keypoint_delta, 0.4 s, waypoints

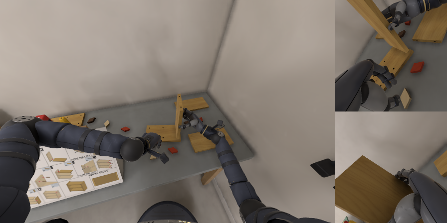R 64 506 421, -99 -12 -3, -3 -2 100, 96, tips 15 -10 121, 20 119 116, 3 119 116, -13 119 115, -28 112 97. L -60 553 263, 0 100 0, -35 0 -94, 21, tips 15 -29 124, 24 -65 125, 6 -65 125, -10 -40 66, -21 -39 60. Base. Head 0 47. Camera 673, 0 73 68, 100 0 0

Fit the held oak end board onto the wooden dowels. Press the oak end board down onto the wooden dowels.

R500504500t501503501i500499501m500500500r500500500l500500500 L500500500499500495502500504t500500500i500500500m500500500r500500500l501500500 B500500500 E499500
